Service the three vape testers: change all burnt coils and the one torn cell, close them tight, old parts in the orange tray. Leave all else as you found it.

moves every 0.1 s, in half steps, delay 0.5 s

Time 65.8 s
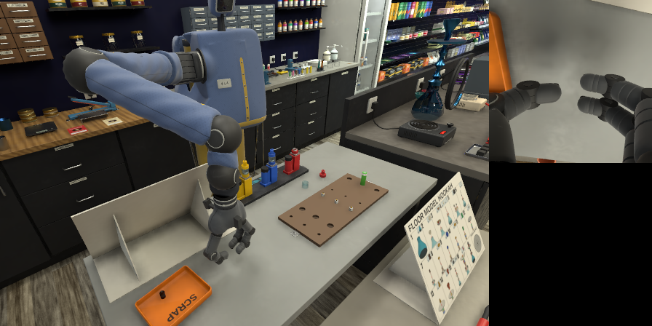C530 R491648393499600499571501571020t500477658i515520660m485520660e399527442

R588496572500504500500e568498496
R584496575e573478501
R582494575500502500500e574476503
R580494575500504500500e567492502
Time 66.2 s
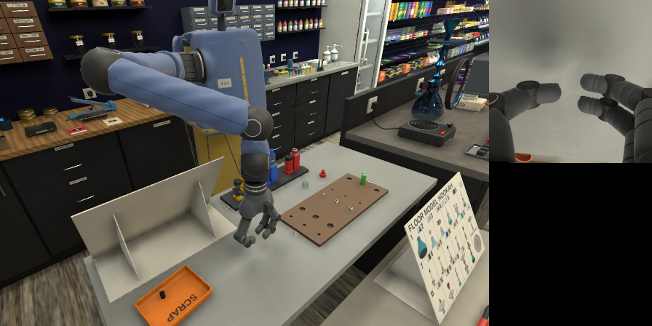C530 R511648407500600500573500569020t500477658i515520660m485520660e411527440

R581496577e567506502
R579496578502504500500e570508504
R577496578e570508506
R579496580500502498500e570510508
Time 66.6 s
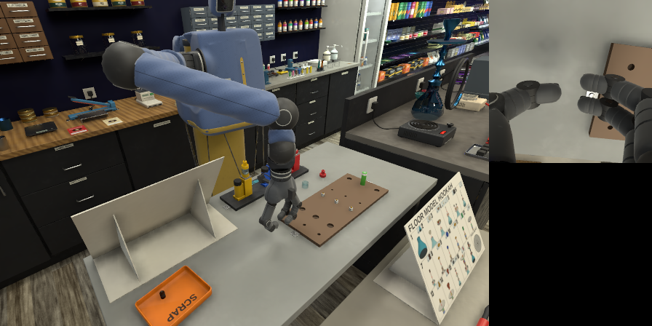C530 R527647420499600499574501567020t500477658i515520660m485520660e427523440

R581496581500502498500e573512510
R579496578500502500500e573512512
R577496578500502500500e583494520
R569500571500502500500e582476526
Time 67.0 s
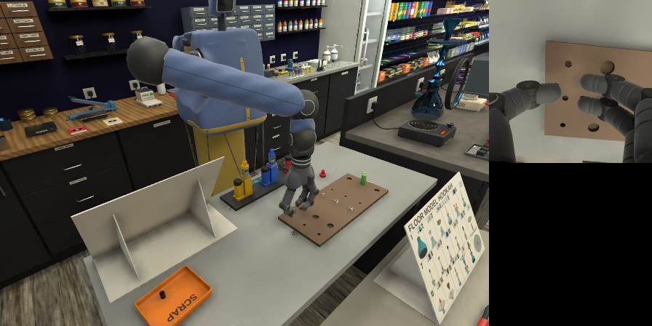C530 R544647437499600500576501565020t500477658i515520660m485520660e443523441

R559504561e567486523
R542512543e545510512
R525520524e527520505
R510514510
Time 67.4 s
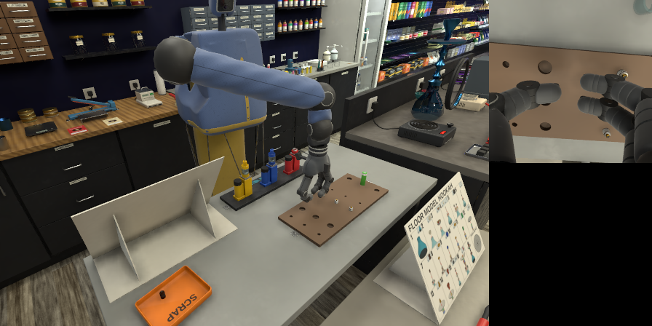C530 R563647455500600499577501563020t500477658i515520660m485520660e460523444

hold
R499498504500502500500
hold
hold
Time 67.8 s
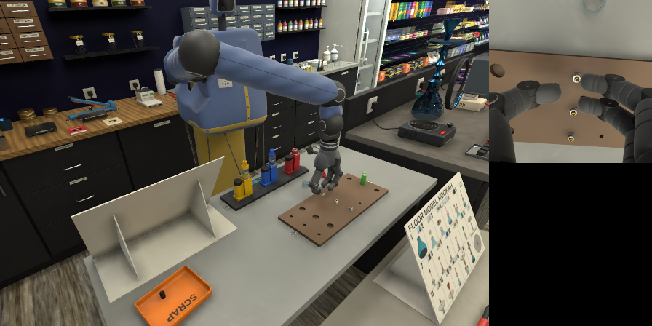C530 R571650463500600499578501563020t500477658i515520660m485520660e471522448

hold
hold
hold
R500498502
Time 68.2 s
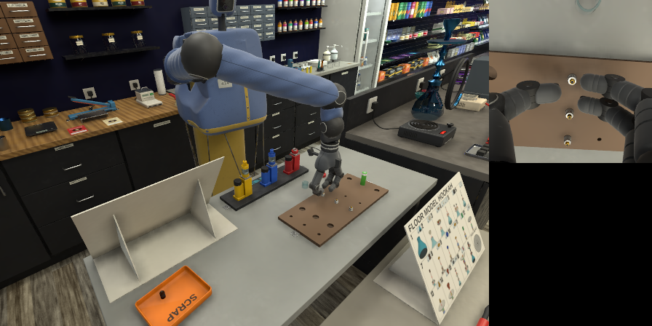C530 R571651463500600500578500563020t500477658i515520660m485520660e472523448

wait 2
R504516501
R508532499500498498500
R506532501
R502516502
R501506504
hold
Rt500505500i500496500m500496500
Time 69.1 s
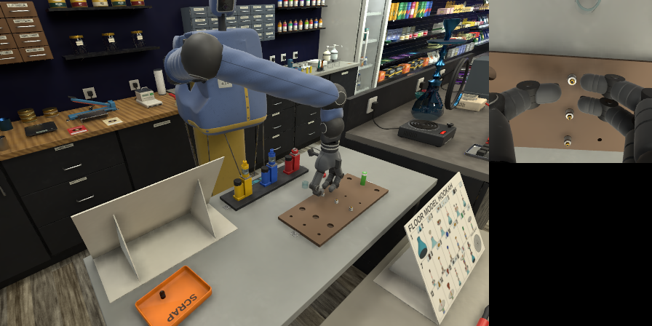C530 R571655463500600500578500563020t500477658i515520660m485520660e472526448

Ri500495500
Rt500505500m500496500
R500500502t500503501i500496501m500496501
Rt500503501i500496501m500496501
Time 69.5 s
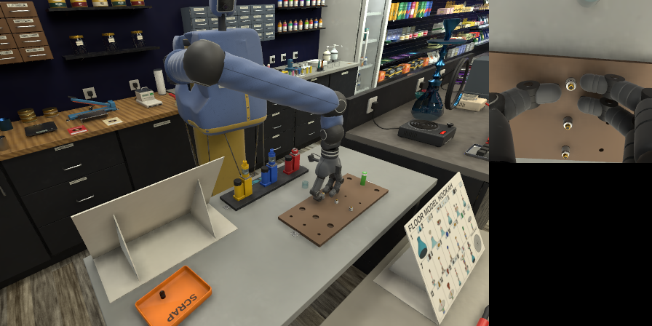C530 R572657463501600500578500563020t500478658i515520660m485520660e473527448

Rt500503501i500496501m500496501
Rt500504500i500499500m500495500
Rt500499500i500501500m500495500
Rm500495500
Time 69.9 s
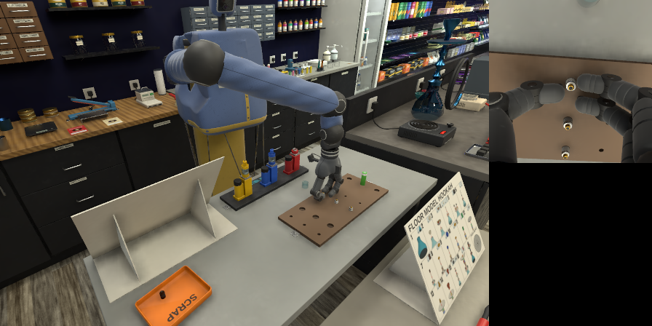C530 R572657463501600500577500563011t500483658i515516659m485516659e473527448

Rt500501499i500498499m500500499
Ri500497499m500502500
hold
Ri500498500m500501500
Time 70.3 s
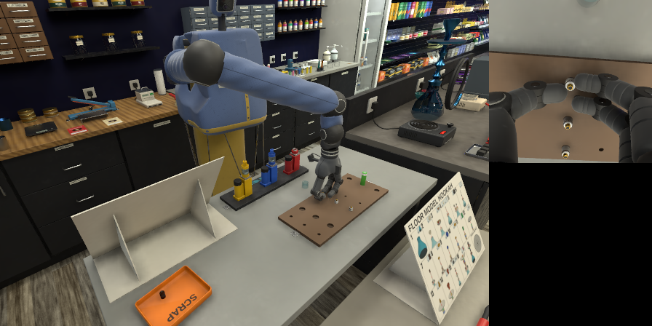C530 R572657463501600500577500563004t500485659i515514660m485510660e473527448

hold
hold
R501488504
R501474504
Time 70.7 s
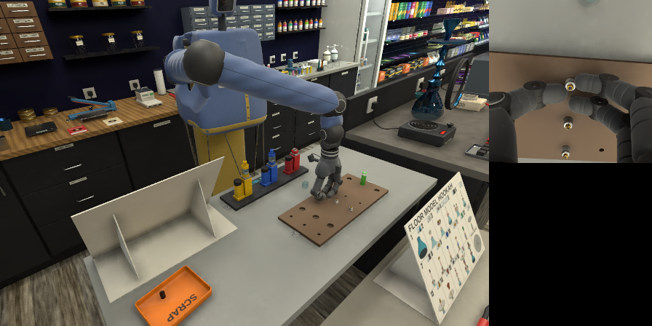C530 R572657463501600500577500563004t500485658i515514660m485510659e473527448

R499462508
R495456515
R488454535e492472503
R481456556e490470504
R474456574e488474502
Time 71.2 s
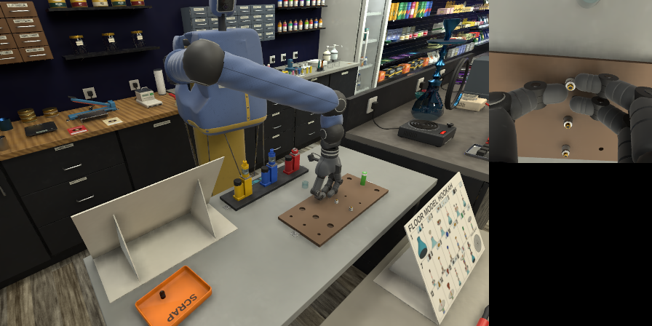C530 R572654463501600500578500563004t500485658i515514660m485510659e472526448

R470454584e488476502
R469456589502500502500e492476503
R469456591
R469454589e500452514
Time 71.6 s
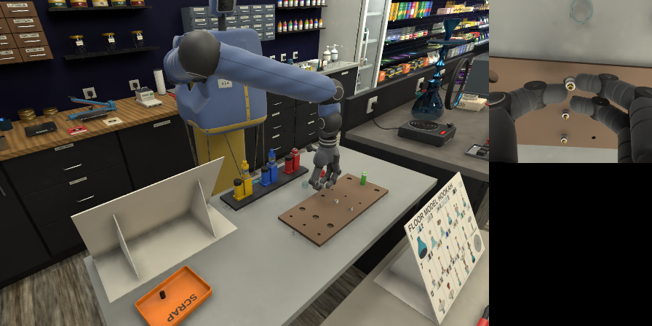C530 R568645472501600499578500563004t500485658i515514660m485510659e470520448

R469456591e506434523
R469456589e508444523
R470460586e507468515
R472470574e506482509
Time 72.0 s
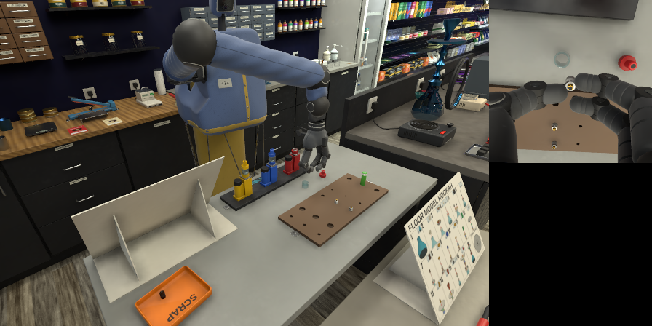C530 R561635490501600500578499563004t500485658i515514660m485510659e467513449

R480482558
R488500539
R496512521
R500512510
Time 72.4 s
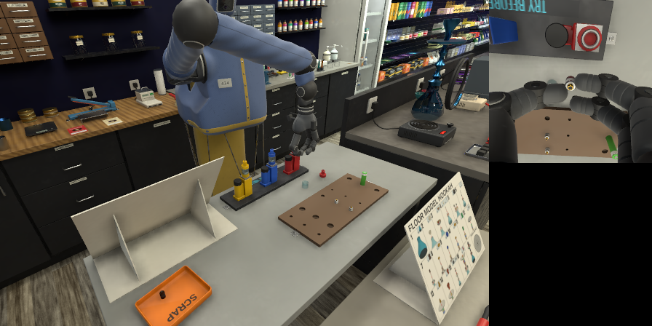C530 R554627508501600499578500563004t500485658i515514660m485510659e469501454

hold
hold
hold
R500500502
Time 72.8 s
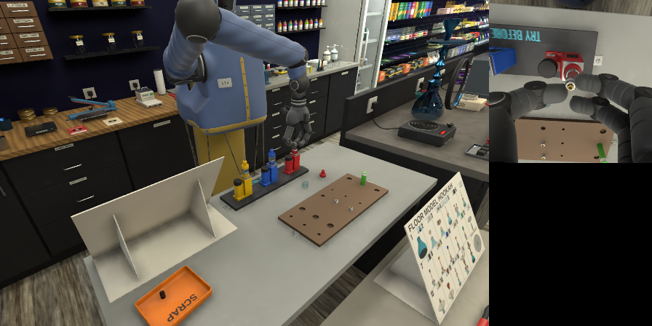C530 R552628515500600500578500563004t500485658i515514660m485510659e471501455

R502504502498502500500
R504506501
R503506504
R501506504t500501500i500497499
R500504502
R500502502
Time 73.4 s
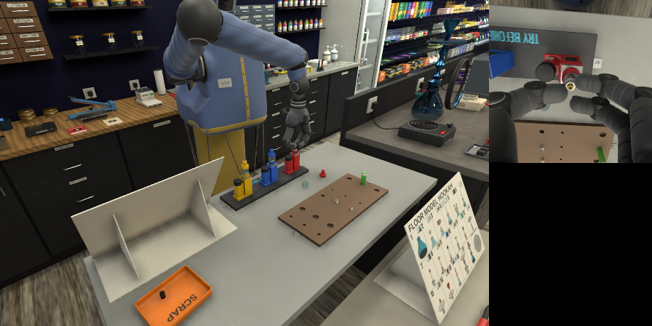C530 R552628515500600500578500563004t500485658i515514660m485510659e472502455

hold
hold
hold
Ri500499499
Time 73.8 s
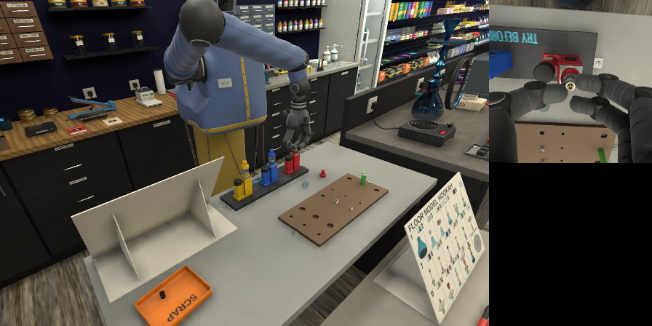C530 R552630515500600500578500562004t500485659i515513660m485510659e473503454

Rt500500499i500499500
Rt500498500i500502500m500502500
Rt500497500i500503500m500503500
Rt500496500i500504500m500505500
Rt500494500i500506500m500509500
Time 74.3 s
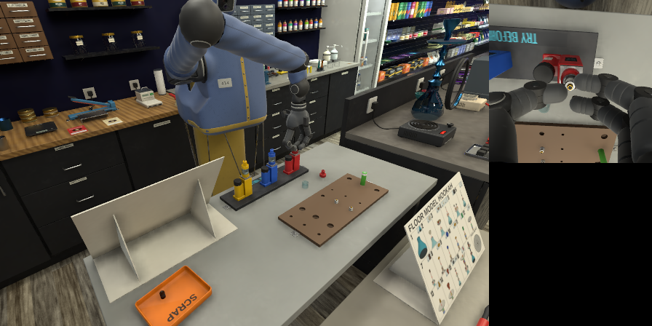C530 R552630515500600500578500562004t500485659i515513660m485510659e473503454

Rt500496500
hold
Rm500502501
hold
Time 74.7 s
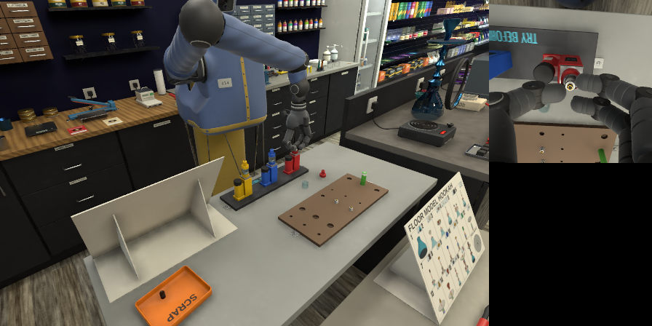C530 R552630515500600500578500562010t500482659i515516660m485513659e473503454

hold
hold
R500486502
R502472502t500496500i500503500m500504500
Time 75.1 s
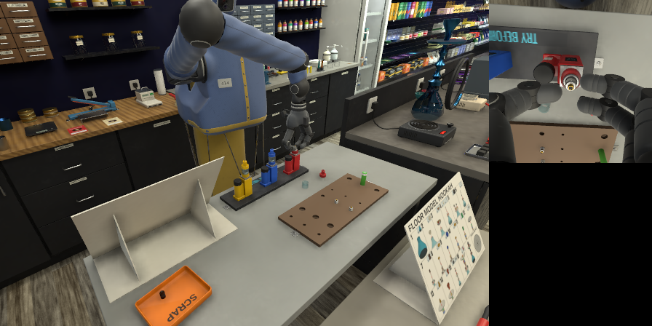C530 R552630515500600500578500562020t500478659i515521660m485520660e473503454

R502464500t500492500i500508500m500508500
R503468493m500508500
R504484477e481490497
R507502458e481502493
R512518439e477516486
R513528425e477526482
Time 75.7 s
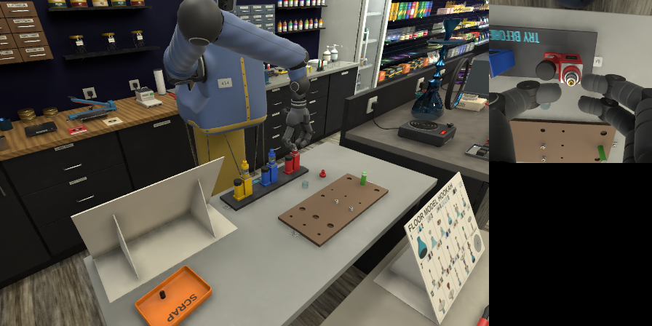C530 R552625514500600500578500562029t500473659i515525661m485525660e471500455

R512534419e478528481
R512538419e483530483
R511542433
R508550452
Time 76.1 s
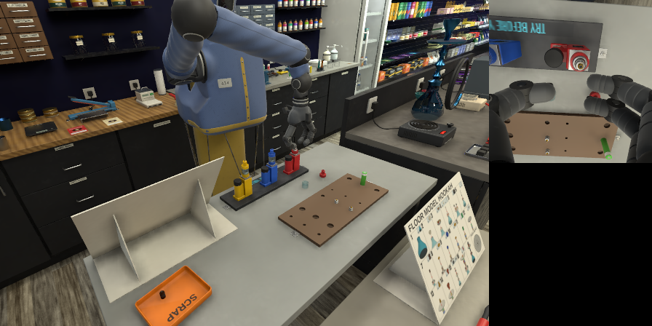C530 R554626503500600500578500562036t500470659i515528661m485528660e467500454

R504562477
R503570493
R502560502e515544493
R501544504e510528496
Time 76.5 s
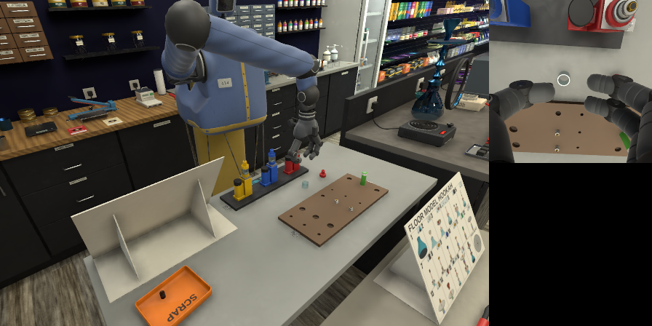C530 R556634488500600500578500562036t500470659i515529661m485528660e464506450

R498522502
R501504504
hold
hold
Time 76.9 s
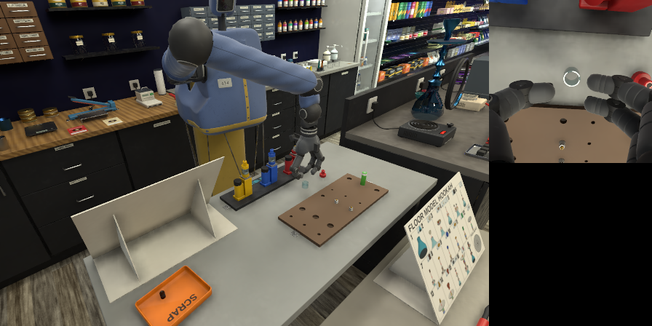C530 R557648485500600500578500562036t500470659i515529661m485528660e466516448

R500498502
hold
R500508502t500502499i500499499m500499499
R502528502500498500500t500504499i500498499m500498499
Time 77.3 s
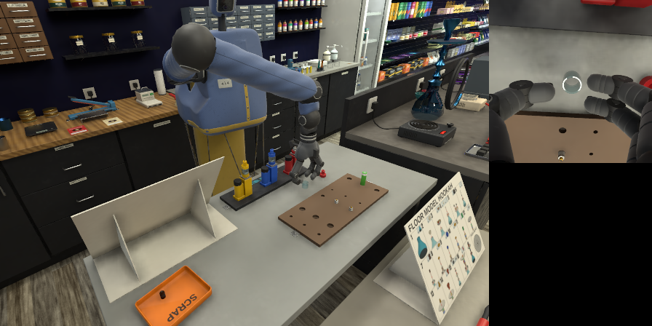C530 R557651485500600500578500562036t500470659i515529661m485528660e467517448

R502536502t500502500i500499500m500499500
R503528504t500502500i500498500m500499500
R501514504i500499500
R501504504500500500500
Rm500499500
R500498502t500501500i500498500m500497500
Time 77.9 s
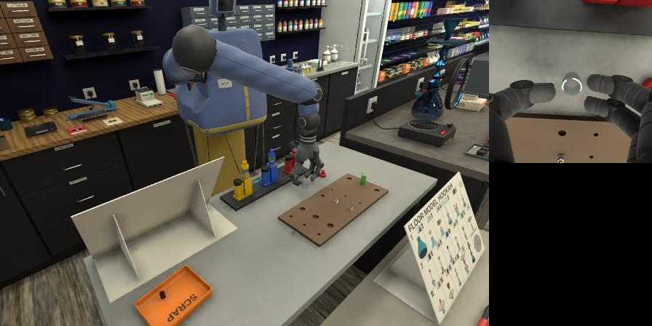C530 R557656485500600500578500563032t500473658i515527660m485527660e468521447

Rt500504501i500495500m500495500
hold
Ri500495500m500495500
Rt500503500i500495500m500495500
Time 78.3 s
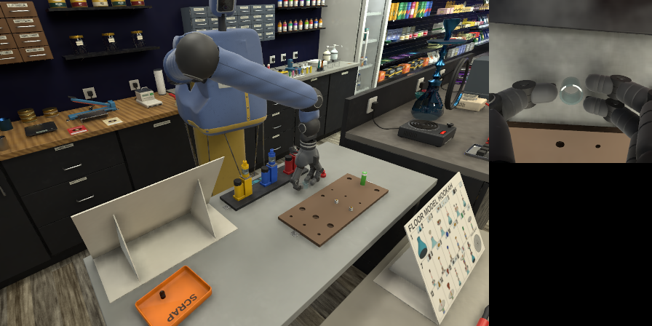C530 R557658485500600500578500563031t500473658i515527660m485527660e468523447

Rt500503500i500495500m500495500
Rt500500499i500499500m500495500
Rm500500501
Rt500501498i500498499m500500499
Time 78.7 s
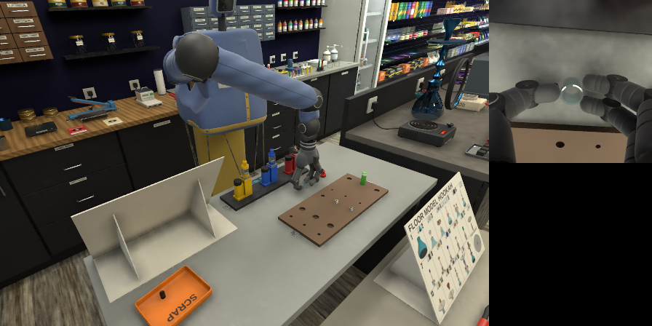C530 R557658485500600500578500563023t500477659i515522660m485522660e468523447

Rt500502499i500498499
Rm500499499
hold
hold
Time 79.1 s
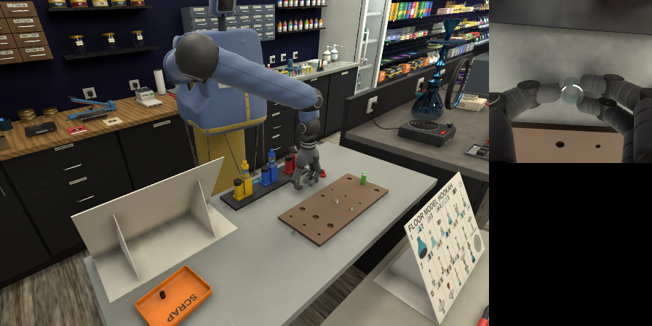C530 R557658485500600500578500563020t500477659i515520660m485518660e468523447

R500484502
R500470502
R501456504e492472503
R501446506e491464506
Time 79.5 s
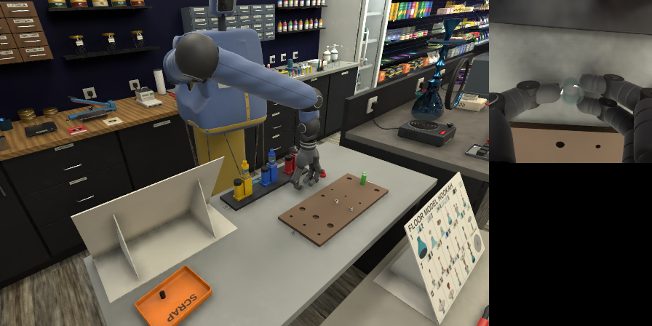C530 R557658485500600500578500563019t500478658i515519660m485519660e468523447

R500432510e489456508
R498422521e485452509
R494422536e490452512
R491426550
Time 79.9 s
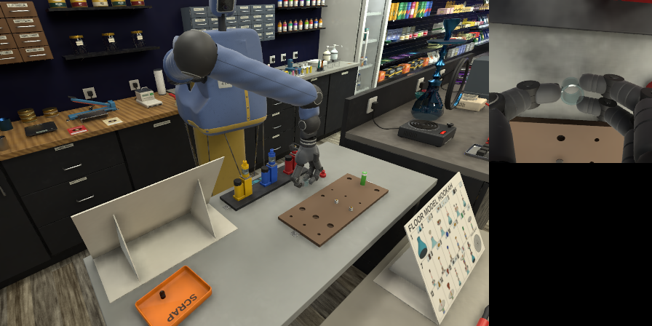C530 R557653485500600500578500563019t500478658i515519660m485519660e467519447

R489436565
R487444577
R486452582e513468516
R486456580e515468518
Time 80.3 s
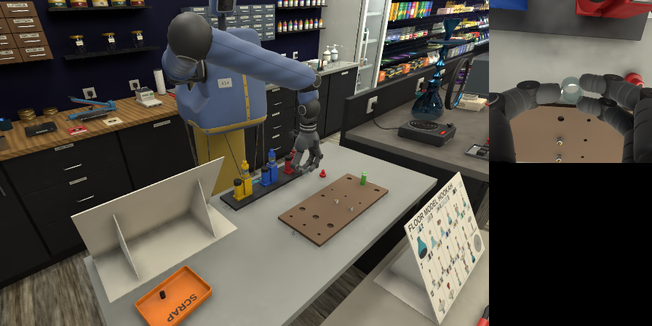C530 R556638489501600500578500563018t500478658i515519660m485519660e464508450

R488466569
R490480557
R494498538
R497512519
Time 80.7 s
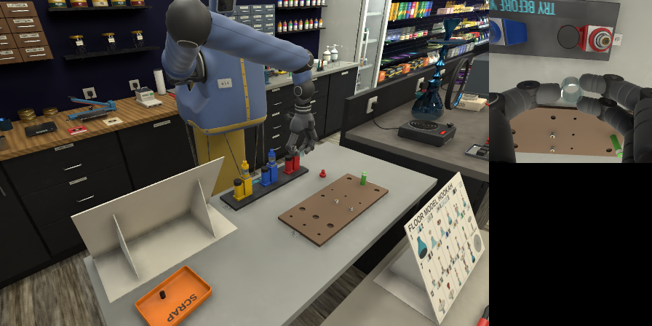C530 R553626504501600499578500563018t500478658i515519660m485519660e466500453

R499512508
hold
hold
hold
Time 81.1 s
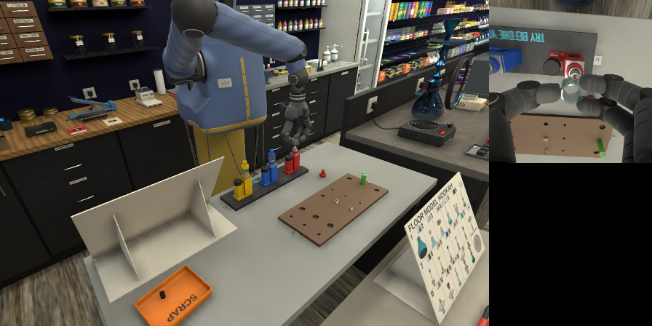C530 R550622516500600500578500563018t500478658i515519660m485519660e469497456

hold
R503514504
R502530502
R502530502
R503518504
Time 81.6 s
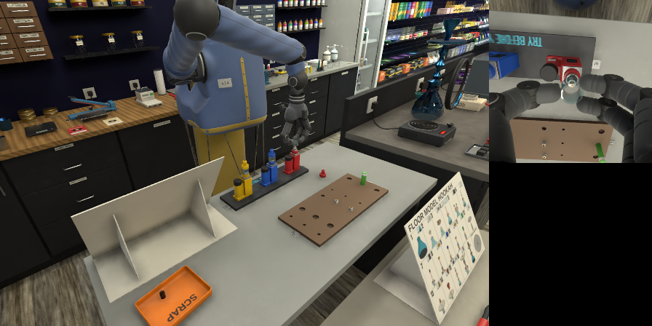C530 R550623516500600500578500563018t500478658i515519660m485519660e470498455

R501510504
R501508504t500501500
R500506502
Rt500499500i500501500m500501500
Rt500498500i500503500m500503500
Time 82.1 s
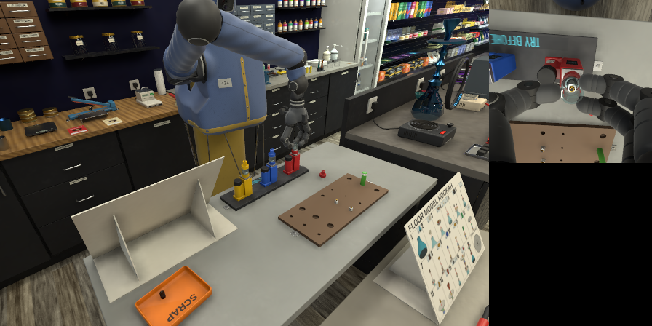C530 R551629516500600500578500563018t500478658i515519660m485519660e472503454

Rt500496500i500504500m500504500
Rt500495500i500505500m500505500
Rt500494500i500507500m500508500
Ri500506500
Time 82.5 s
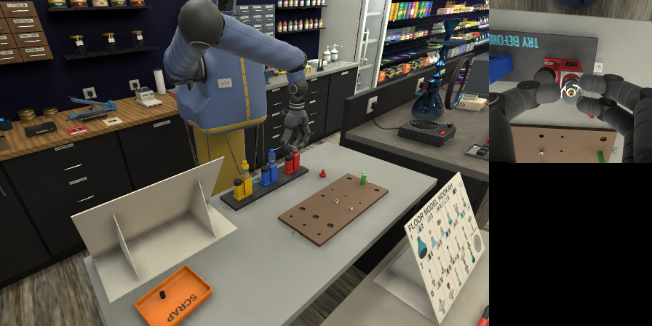C530 R551630516500600500578500563019t500478658i515519660m485519660e472504454

hold
hold
hold
hold
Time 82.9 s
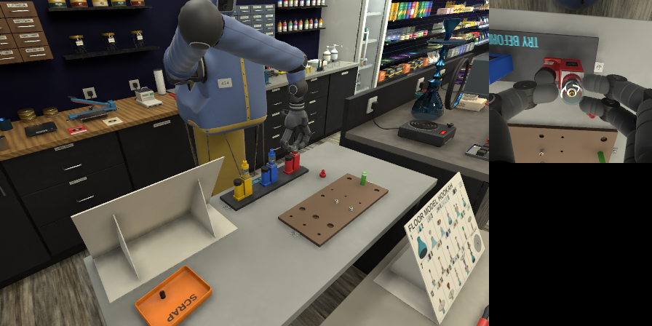C530 R551630516500600500578500563031t500472658i515525660m485526660e472504454

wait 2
R501486504e497488505
R503472504
R503464504
R506466501500498500500
R521480494500490500500
R538498485500482502500
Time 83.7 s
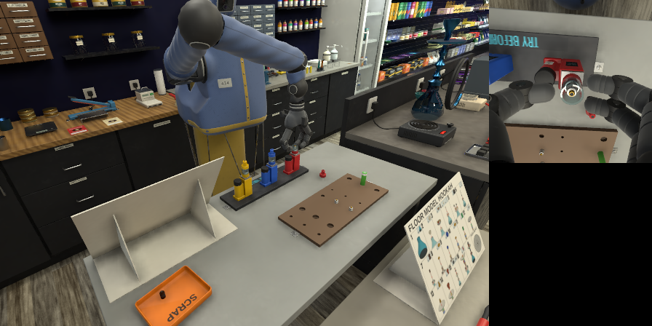C530 R551630516500600500578500563036t500470658i515528660m485529660e472503454

R555516478500470502500
R569528474500458500500e543512513
R578536472500446498500e552512517
R580538470498438498500
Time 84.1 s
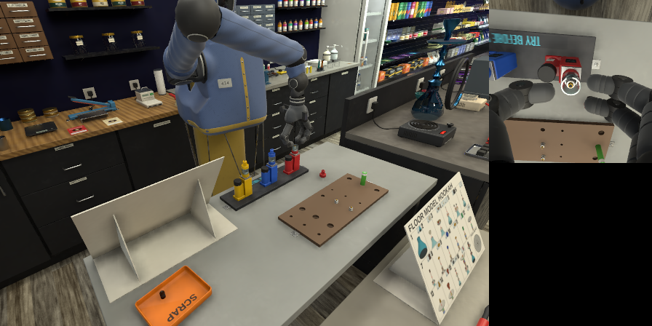C530 R553623516500600500575500566036t500470658i515528660m485529660e471499456

R572540471498440498500
R561544477500448498500
R540554485500456498500
R521562492500464498500e529530505
